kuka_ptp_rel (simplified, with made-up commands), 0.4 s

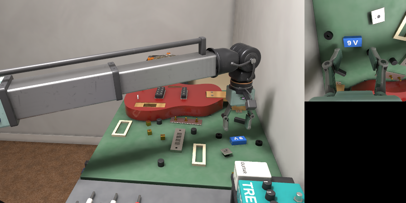R joints 64 92 226 246 0 -92 103, 453 -839 63, 0 0 -100, -22 98 0, 59. Torso joints 621. Base. Camera -322 -708 526, 88 16 -44, 16 -99 -5

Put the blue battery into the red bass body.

PTP_REL {A1 0.03, A2 -0.68, A3 0.2, A4 0.1, A5 0.01, A6 0.69, A7 -0.03}
